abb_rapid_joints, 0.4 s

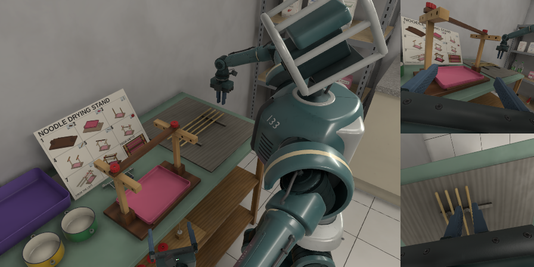R joints 73 89 -100 68 102 -66 94, 316 -660 110, 0 2 -100, -89 46 1, 19. L joints 61 55 -124 93 49 61 3, 387 146 123, 38 -92 12, -92 -39 -3, 110. Torso joints 456. Base. Camera 194 700 932, 13 -79 -60, -99 -16 -1
T_ROB_R: MoveAbsJ [73.0,89.3,-99.6,68.4,101.7,-65.6,94.0], vmax, fine, tool0;
T_ROB_R: g_MoveTo 18.9;
T_ROB_L: MoveAbsJ [60.5,55.0,-124.3,92.6,49.2,61.4,2.7], vmax, fine, tool0;
T_ROB_L: g_MoveTo 110.0;
Set_torso [455.7];
Set_base [0.0,0.0,0.0];

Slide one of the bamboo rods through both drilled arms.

T_ROB_R: MoveAbsJ [69.3,88.0,-102.0,64.6,104.9,-60.4,91.8], vmax, fine, tool0;
T_ROB_L: MoveAbsJ [60.6,55.1,-124.3,92.7,49.2,61.3,2.7], vmax, fine, tool0;
Set_base [-0.1,0.0,0.0];
